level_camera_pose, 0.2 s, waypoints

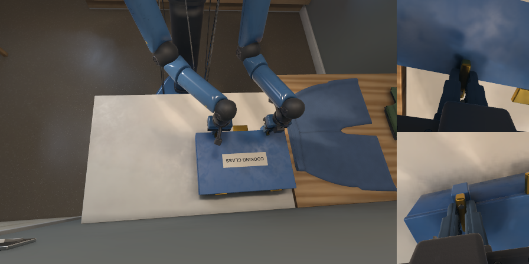R 140 847 287, 0 100 0, 100 0 3, 12. L 380 846 302, 0 100 0, -100 0 -10, 12. Base. Camera 947, 7 95 31, 100 -7 0
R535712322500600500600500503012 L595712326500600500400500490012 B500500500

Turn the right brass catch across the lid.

R535712322500600500600500504052 L595711326500600501400500492052
